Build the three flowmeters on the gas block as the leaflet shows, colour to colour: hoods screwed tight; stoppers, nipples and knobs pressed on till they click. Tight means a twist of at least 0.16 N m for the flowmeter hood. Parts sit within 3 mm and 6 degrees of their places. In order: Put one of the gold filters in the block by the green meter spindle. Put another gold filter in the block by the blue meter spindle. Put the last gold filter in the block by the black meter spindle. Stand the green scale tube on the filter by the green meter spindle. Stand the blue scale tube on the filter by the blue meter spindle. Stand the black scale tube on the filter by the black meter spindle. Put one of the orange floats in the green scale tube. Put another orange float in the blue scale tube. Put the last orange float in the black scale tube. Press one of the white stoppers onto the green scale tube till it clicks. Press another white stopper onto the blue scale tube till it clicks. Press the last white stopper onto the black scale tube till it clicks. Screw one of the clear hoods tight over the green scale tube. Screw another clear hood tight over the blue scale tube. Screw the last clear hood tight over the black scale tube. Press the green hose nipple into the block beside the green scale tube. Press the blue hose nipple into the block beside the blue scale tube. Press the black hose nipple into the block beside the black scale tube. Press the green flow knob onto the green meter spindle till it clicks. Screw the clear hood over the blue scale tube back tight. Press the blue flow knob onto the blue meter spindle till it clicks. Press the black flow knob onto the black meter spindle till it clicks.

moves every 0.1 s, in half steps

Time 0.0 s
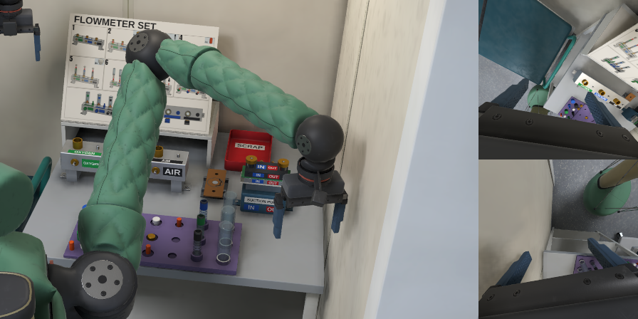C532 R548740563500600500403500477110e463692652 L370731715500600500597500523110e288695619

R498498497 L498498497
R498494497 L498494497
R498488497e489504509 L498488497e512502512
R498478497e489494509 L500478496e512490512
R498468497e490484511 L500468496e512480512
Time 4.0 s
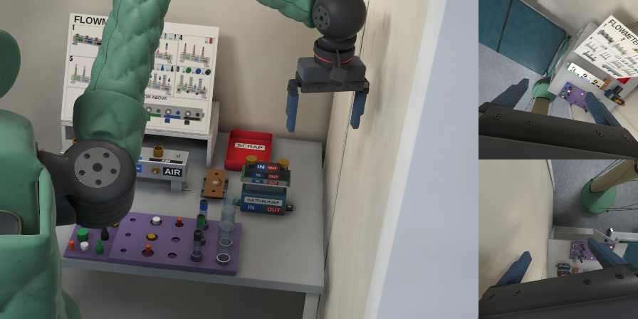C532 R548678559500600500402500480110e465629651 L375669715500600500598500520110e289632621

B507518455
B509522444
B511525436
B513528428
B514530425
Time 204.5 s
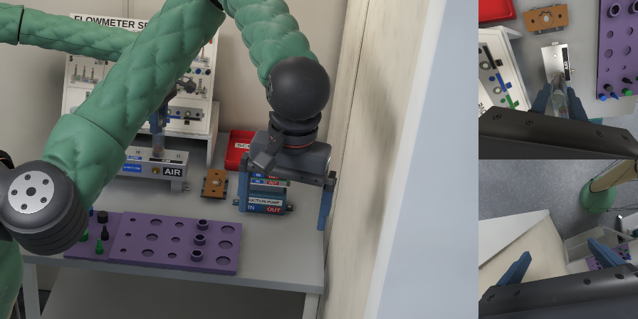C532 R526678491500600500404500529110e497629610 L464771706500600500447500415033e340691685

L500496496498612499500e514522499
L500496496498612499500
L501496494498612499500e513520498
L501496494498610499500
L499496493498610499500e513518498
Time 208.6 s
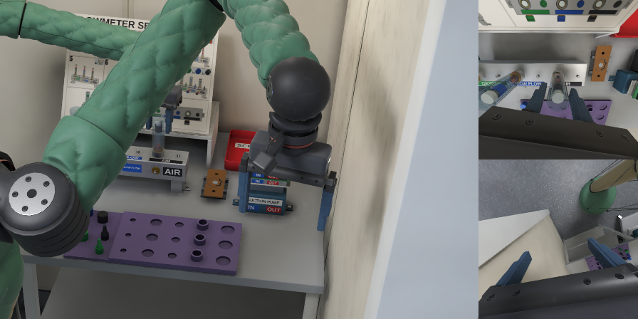C532 R526678491500600500404500529110e497630610 L464771706500600500598500480044e342685684

L498496499500388500500
L496496498500386500495e519494494
L496496498500384500500
L496496498500386500495e522492494
L496496498500410500495
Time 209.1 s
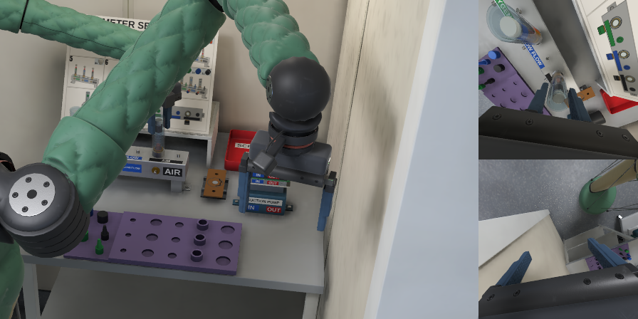C532 R526678491500600500404500529110e497630610 L464771706500600500566500575039e344679682

L496496498500456500500
L496498498500514500495
L498496499500566500495e511526501
L496498498500600500495
L496498498501612498500e507534504
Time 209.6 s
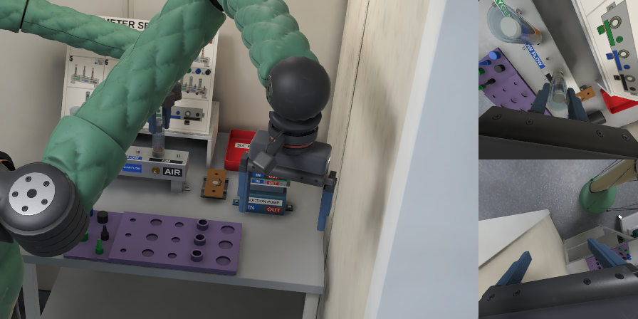C532 R526678491500600500404500529110e497630610 L464771705500600500581500559033e343681683

L498498499499614497495
L498498499500612500504e511530501
L498496499499610497500
L498496499498608499500e508534502
L498496499500612500500e511532501
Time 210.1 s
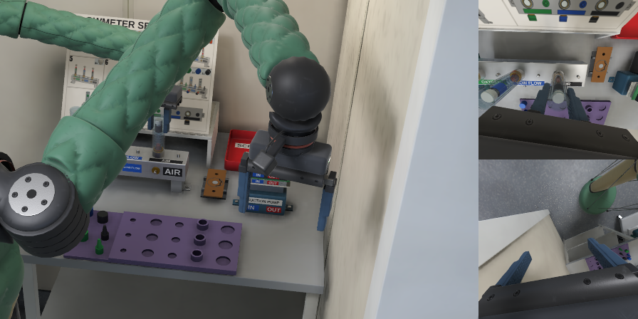C532 R526678491500600500404500529110e497630610 L464771705500600500593500462033e342686684

L498496499499612497500e511526501
L501496498499612497500
L501496498500610500500e512530500
L501496498499608497500e509528500
L501496498498612499500
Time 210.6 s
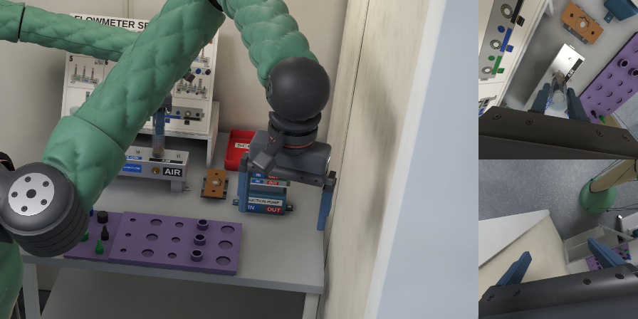C532 R526678491500600500404500528110e497630610 L464771706500600500517500401033e341689684

L501496498498612499500e510524499
L499496497498612499500
L500496496498610499500e510524499
L500496496498612499500
L500496496498610499500e514524499
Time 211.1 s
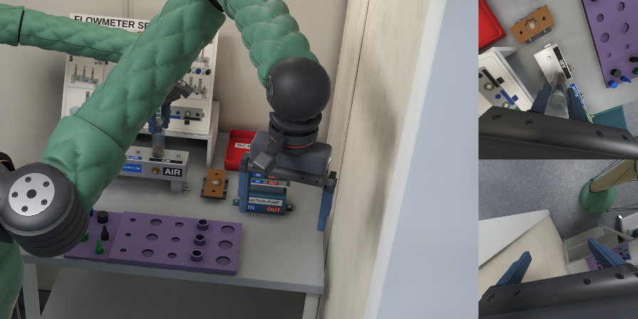C532 R526678491500600500404500529110e497630610 L464771706500600500431500428033e340693685

L500496496498608499500e513518498
L500496496498610499500
L500496496498604499500e513522498
L498496495498594499500
L498496495498582499500
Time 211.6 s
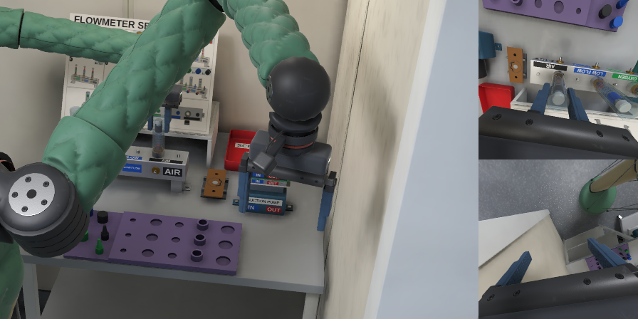C532 R526678491500600500404500529110e497630610 L464771706500600500403500524033e340695685

L499496497501566498500e513512498
L499498497501556498500
L501496498501542498500
L501496498501528498500
L501496498501518498500
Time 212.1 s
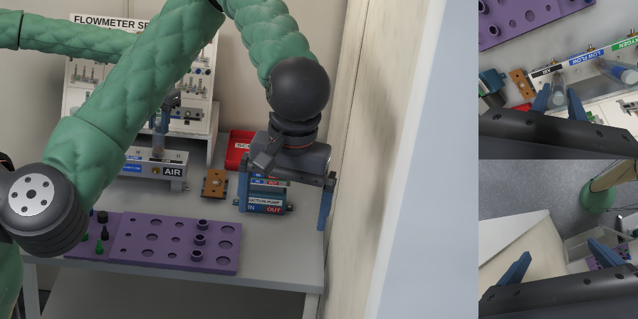C532 R526678491500600500404500529110e497630610 L464771706500600500421500561033e340696685

L499496497498512499500
hold
hold
L496496498500500500500
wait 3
L496496498500500500511
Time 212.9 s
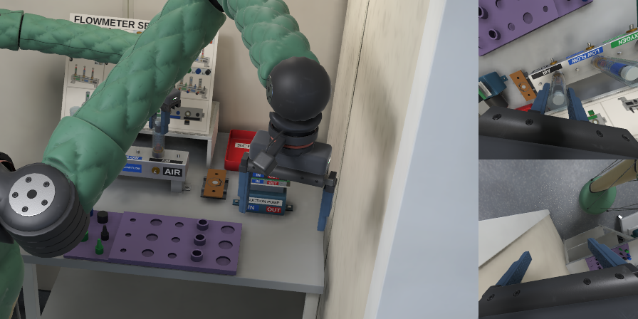C532 R526678491500600500404500529110e497630610 L464771706500600499423500564033e340696685

hold
hold
hold
hold
L499478497501504498500
L499452497501504498482
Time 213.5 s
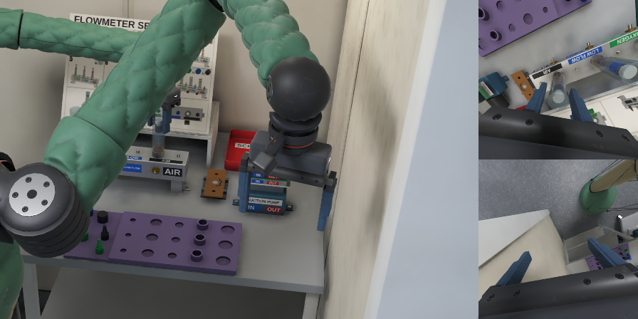C532 R527678491500600500404500529110e497630610 L464769705500600500424500565044e339696685

L494426485503500499500
L487412470507498499500e495452497
L476398436514496496500e480434498
L464400400519492494500e467432498
L454436381523490495500
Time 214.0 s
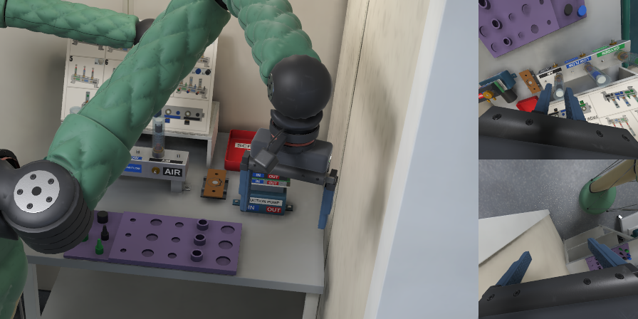C532 R526678491500600500404500529110e497628609 L459751692503599511422495562026e331681685

L459486404519490494500
L483506461508494498500
L501514503
hold
hold
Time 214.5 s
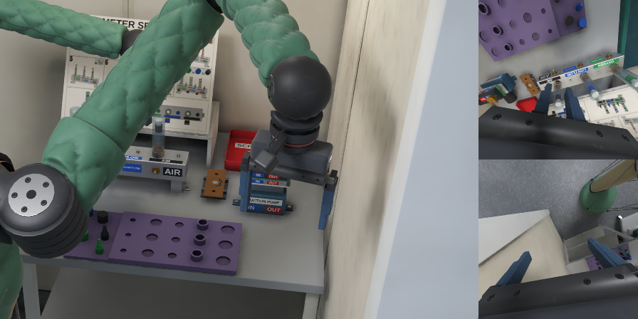C532 R527678493500600499404500528110e496631611 L456753685503598517419493558026e329679685

hold
hold
hold
hold
hold
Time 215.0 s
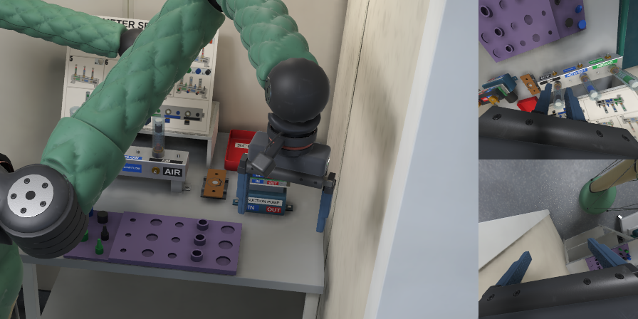C532 R526678491500600500404500529110e497630610 L455751683504598518419493559026e328679685

R498498504e497508519 L497498501
L494480490503500499500
L489464474506498497500
L477470442511494492500
L467482415516492488500
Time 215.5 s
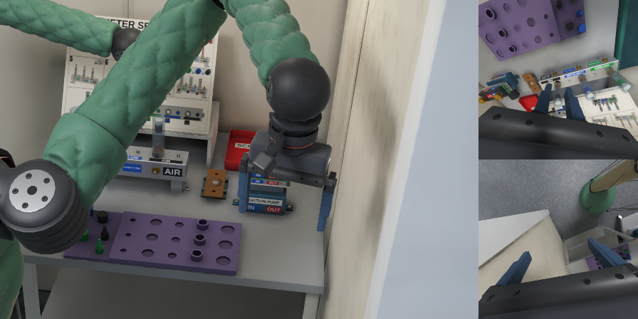C532 R526678491500600500404500529110e497629610 L452747675507597523417492556026e326674685

L462504406519492486500e489490499
L464522407519490486500e498492499
L467542414516492488500
L472560423513492489500
L474574431513494489500
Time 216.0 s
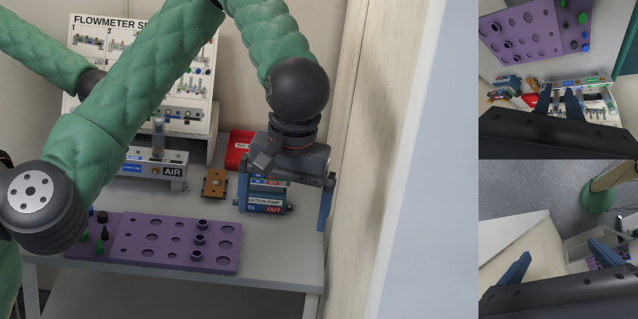C532 R526678491500600500404500529110e497629610 L444755655515591538413495549026e325674685

L475582438512494491500
L476584444509496491500
L478588445509496491500
L480588446509496491500
L479588447509496491500
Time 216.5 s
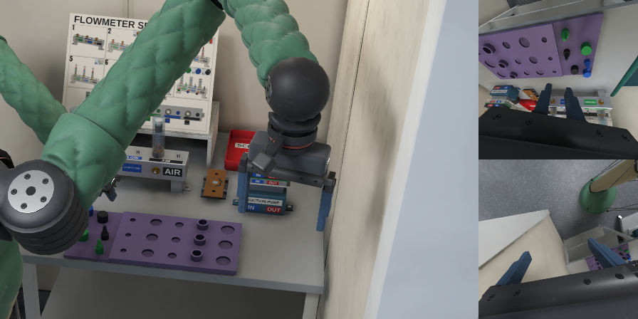C532 R526678491500600500404500529110e497629610 L438781638522585548410498544026e334689686

L481580455508496493500
L483574461507496492500
L488560473
L493540484504498497500
L495520493
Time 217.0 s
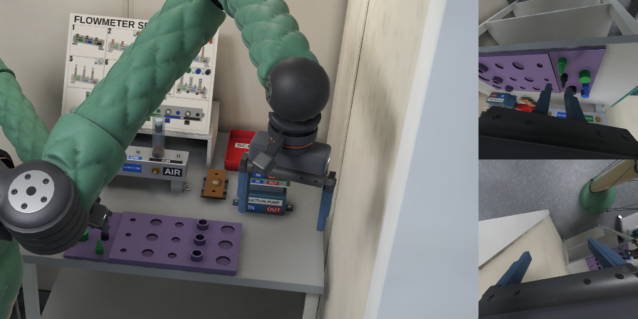C532 R526678491500600500404500529110e497629610 L436798631524581553409500541026e341704685

L497504496500500500500
hold
hold
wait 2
L497498501
hold
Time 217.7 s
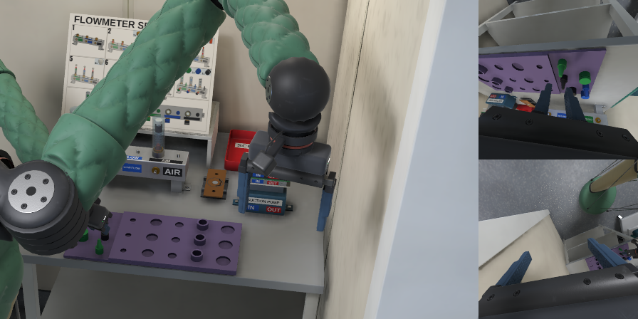C532 R526678491500600500404500529110e497629610 L436798631524582553409500542026e341705685

hold
L498498499
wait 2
L496512495
L498528492
L497538494
L497538496
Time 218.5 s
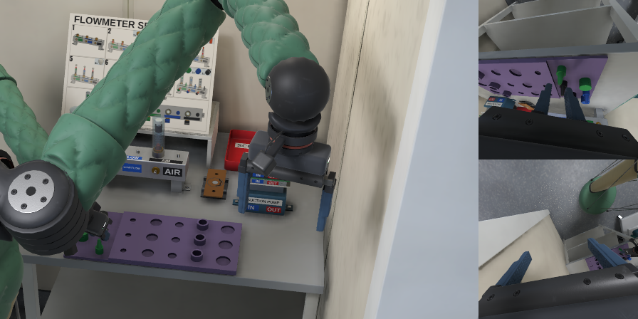C532 R526678491500600500404500529110e497629610 L436803630524582553409500542026e342709684

L496532498
L498522499
L499510497
hold
hold
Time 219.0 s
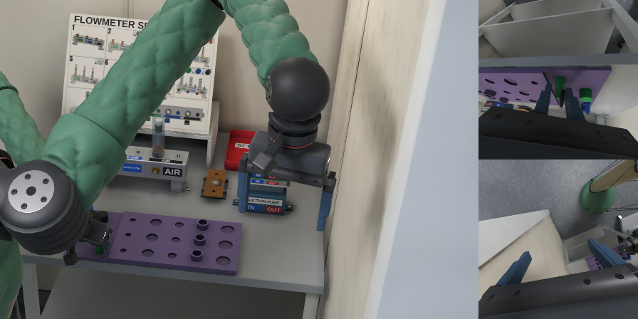C532 R526678491500600500404500529110e497629610 L436809630524582553409500542026e343713684

L496496498500500500474
hold
hold
hold
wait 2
L497476501
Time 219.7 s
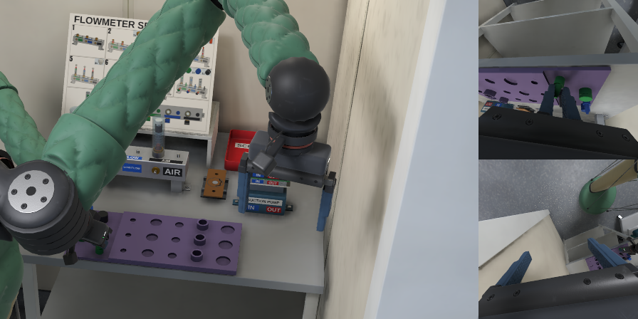C532 R526678491500600500404500529110e497629611 L435808630524582553409500542015e343713684

L496454507e491464504
L493432530500496500500
L488424555500492500500
L484432575500490500500
L479442591500488500500
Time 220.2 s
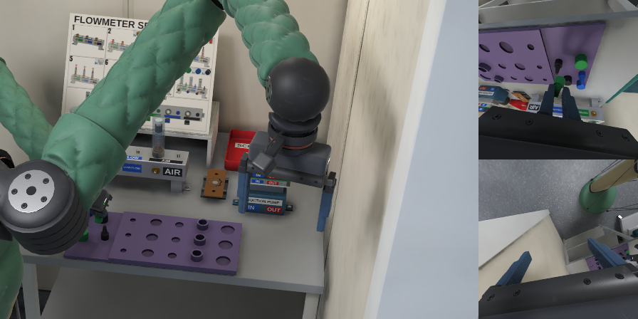C532 R526678491500600500404500529110e497629611 L434793641521582553407500537015e333699686

L477454599500486500500
L477464599501486498500
L478470602503486499500
L480472603502484501500
L479472600500484500500
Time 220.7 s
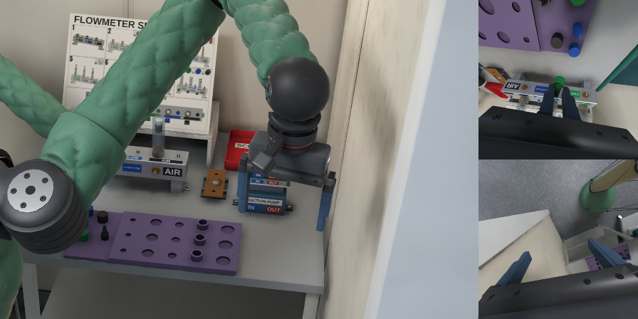C532 R526678491500600500404500529110e497629610 L429784669514582556403500525015e316691688

L478472602500486500500e455482498
L475474603500486500500e462482498
L476474601503486499500e467486498
L479482593501488498500e479496497
L483492584500490500500
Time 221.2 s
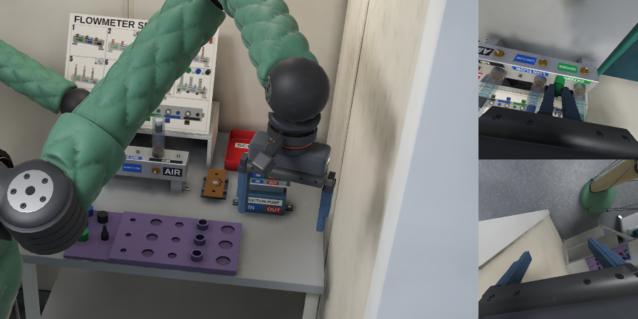C532 R526678491500600500404500529110e497629610 L423778698506582557401500511015e305686687

L489502562500492500500
L495512534
L497510514
hold
hold
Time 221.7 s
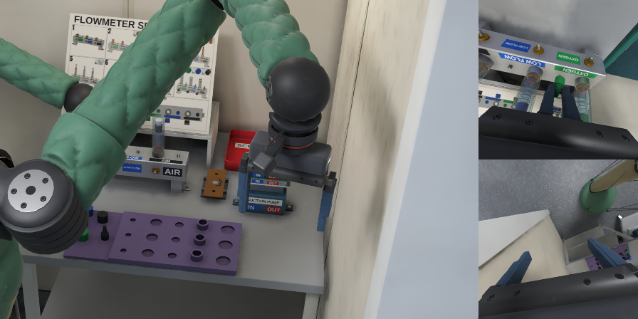C532 R526678491500600500404500529110e497629610 L422780706505582558400500509015e303687687

hold
hold
hold
L498498499493500501500
L498498499486500501500
L498498499481500501500
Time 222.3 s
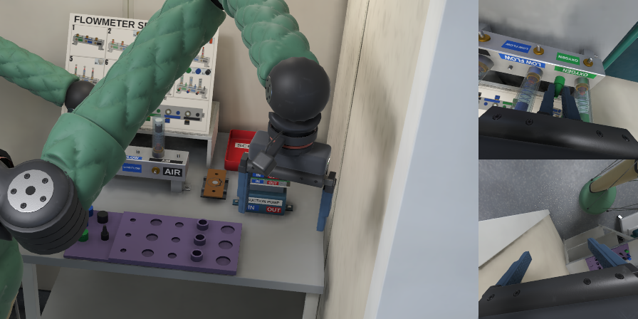C532 R526678491500600500404500529110e497629610 L422780706504585553400500509015e303687687

L496500498479500500500
L496500500479500500500
L496502498482500499500
L498500499489500499500
hold
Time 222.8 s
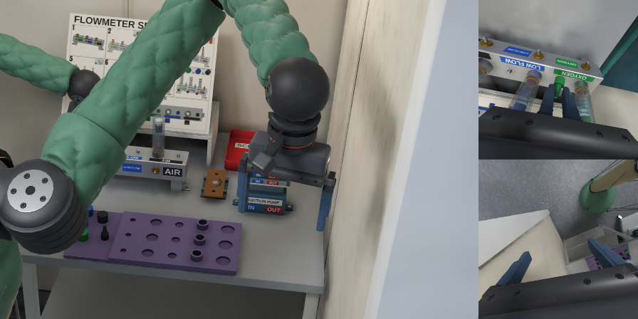C532 R526678491500600500404500529110e497629610 L422782706504592540400501509015e300689687

hold
hold
hold
L498498512
L498502524
L498504524503498499500
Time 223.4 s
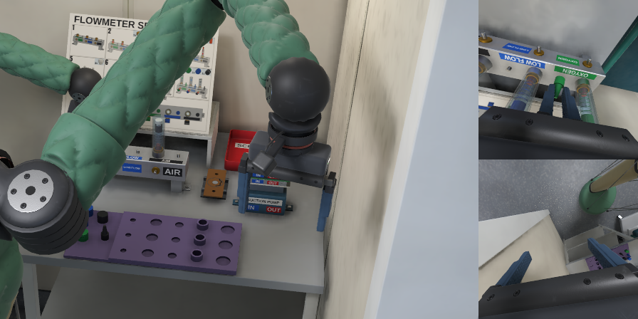C532 R526678491500600500404500529110e497629610 L422782708504592539400501509015e300690687

L499506518
L499506506
L499510502
L499514502
L499518502
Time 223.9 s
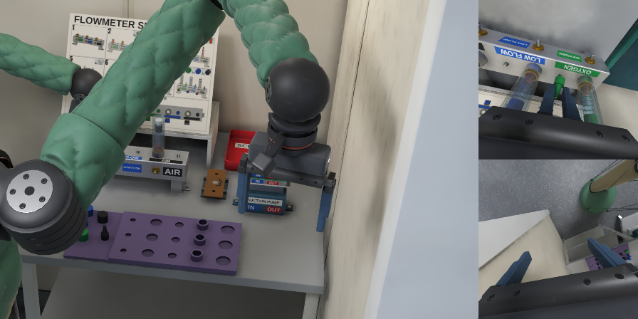C532 R526678491500600500404500529110e497629610 L423782711504591541400501507015e301690687

hold
L499518502
hold
hold
hold
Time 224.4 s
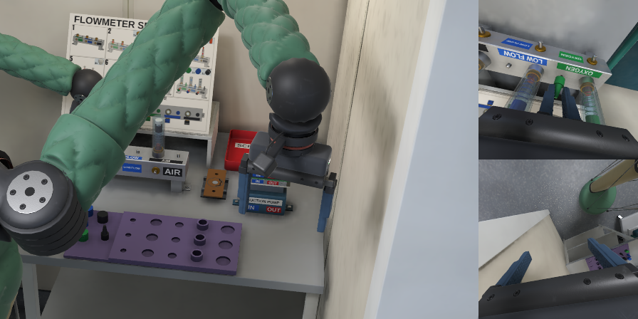C532 R526678491500600500404500529110e497630611 L423783710503591541400500508015e302690687

hold
hold
L490506506
L486496508e500500500
L489496508496500500500
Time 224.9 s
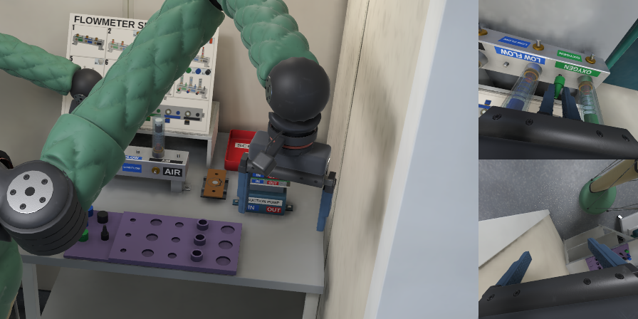C532 R526678491500600500404500529110e497629611 L423782711503591541400500507015e301690687

L494496503
hold
L496500498
L498510499
L498520499
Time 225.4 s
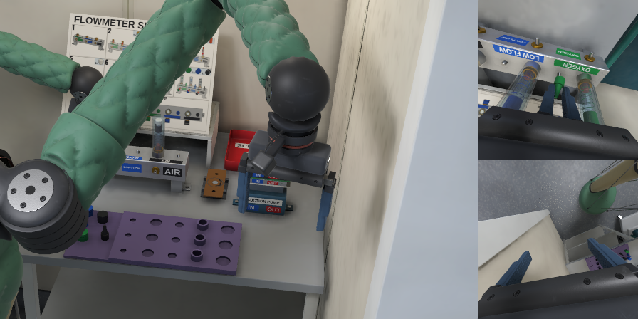C532 R526678491500600500404500529110e497629610 L422782711503592540400500508015e301689687

L498522499
hold
hold
L501508498
L502498496
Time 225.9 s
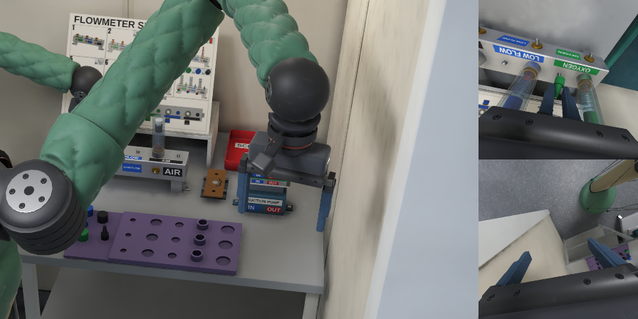C532 R526678491500600500404500528110e497629611 L422782711503592539400500508015e301690687

L502494496
hold
hold
L497498496
L497510496
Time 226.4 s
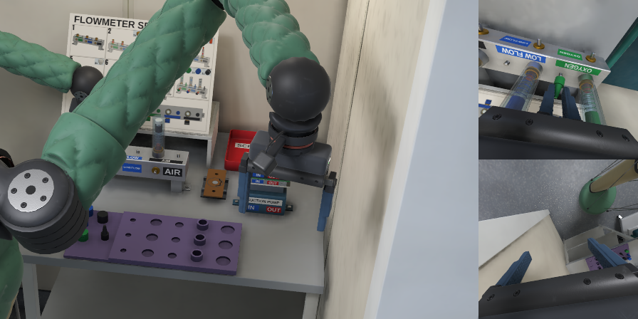C532 R526678491500600500404500529110e497629610 L423782711504592540400501508015e301690687

L496520498
L498520499
L497520501
hold
hold
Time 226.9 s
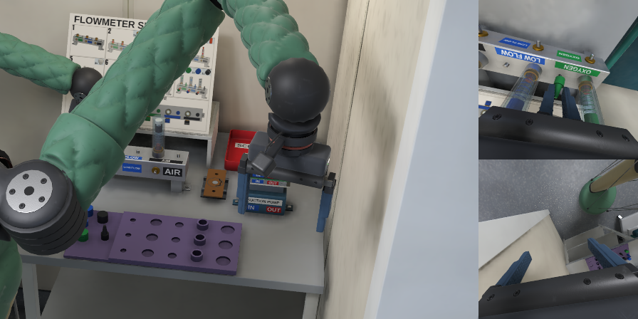C532 R526678491500600500404500529110e497629611 L423782710504591540400501509015e301690687

L494520503
hold
hold
L493508505
L494496506
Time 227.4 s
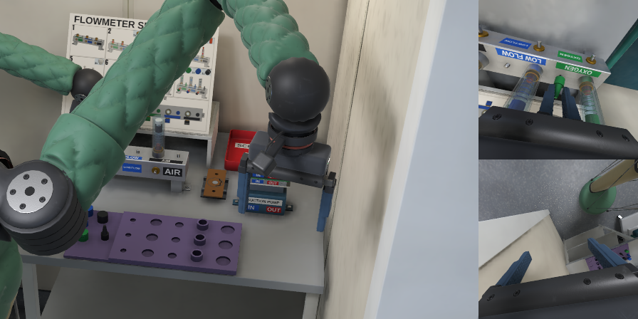C532 R526678491500600500404500529110e497629611 L423782710504591541400500508015e301691687

hold
L496496503
hold
L496500498
L496510498e511508501
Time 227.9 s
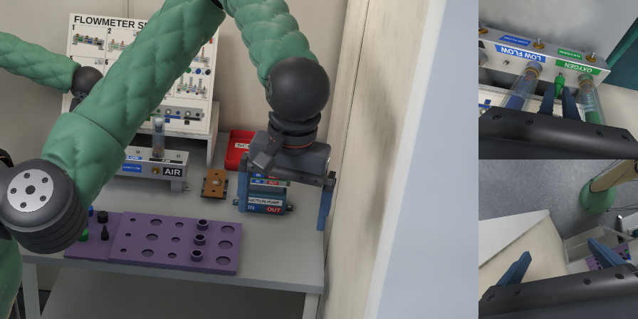C532 R526678491500600500404500529110e497629610 L423782711504592540400500508015e301690687

L496520498
L498522499
hold
hold
L497522501
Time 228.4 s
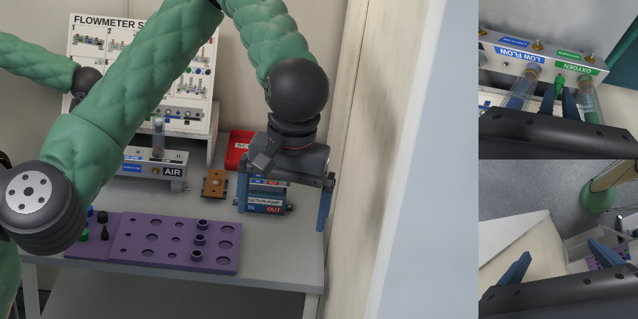C532 R526678491500600500404500528110e497629611 L423782711504592540400501509015e301690687

hold
hold
hold
L494508503
L491498504
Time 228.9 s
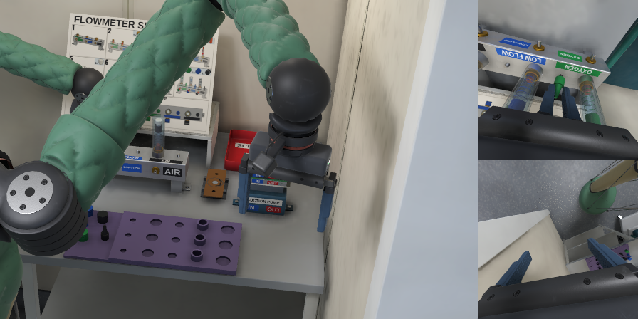C532 R526678491500600500404500529110e497630611 L423782711504591540400500509015e302690687

L494496503
L495498502
L496508500
L496520498
L496522498
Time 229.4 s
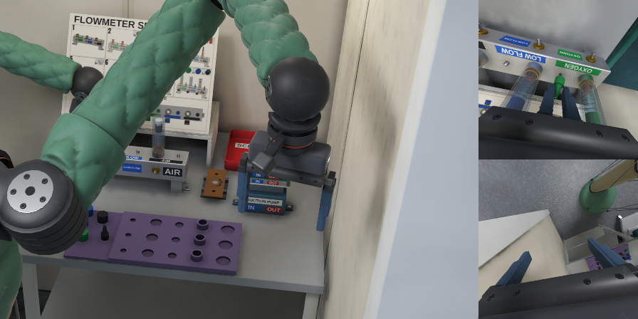C532 R526678491500600500404500529110e497629610 L423782711503592540400500508015e301690687

hold
hold
hold
L496508500
L496498500
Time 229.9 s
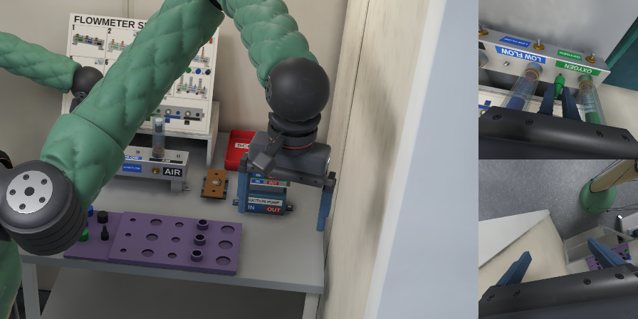C532 R526678491500600500404500529110e497630611 L423782711503592539400500508015e301690687

L496496500
L495496497
hold
L496498498
L499510497
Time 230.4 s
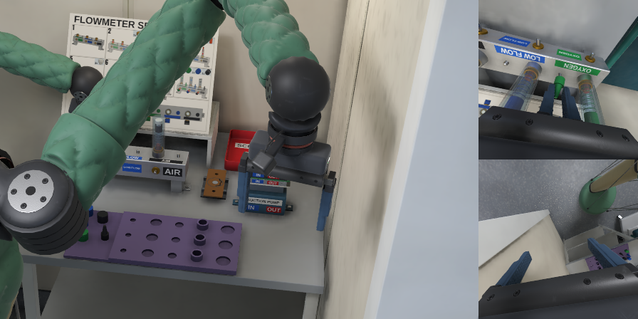C532 R526678491500600500404500529110e497629610 L422782711504592540400501508015e300690687

L499520497
L499522497
hold
hold
hold
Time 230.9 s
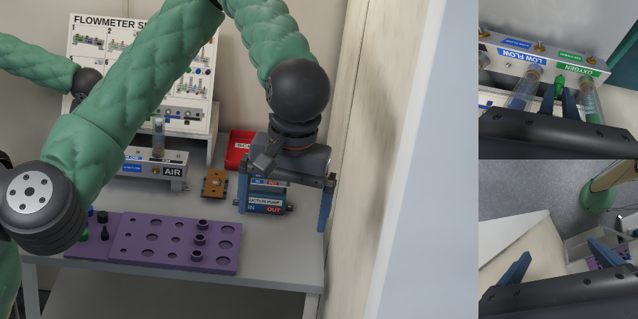C532 R526678491500600500404500529110e497629611 L423782710503592540400500508015e301690687

hold
hold
hold
L493506505
L490496506
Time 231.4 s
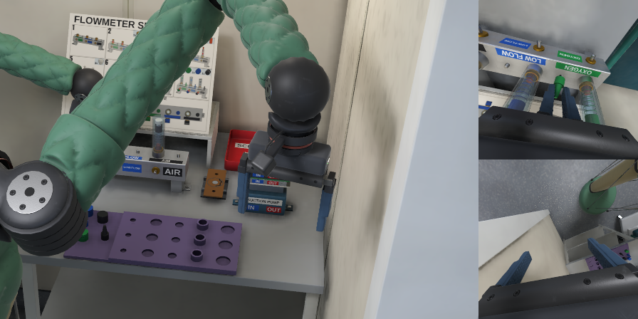C532 R526678491500600500404500529110e497630611 L423782710503591540400500508015e301690687

L490494506
L494496503
hold
L496500498e511504501
L496512498e511508501
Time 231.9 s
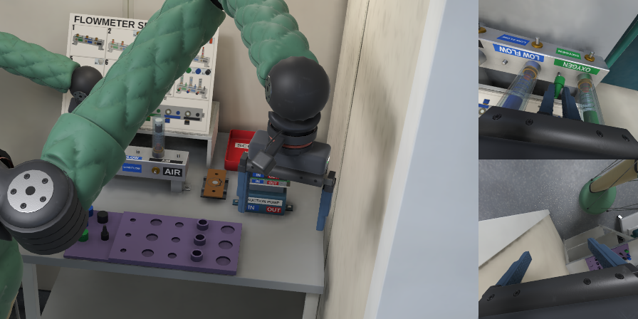C532 R526678491500600500404500529110e497629610 L422782712504592540400500508015e300690687

L496520498
L498522499
L498522499
hold
hold
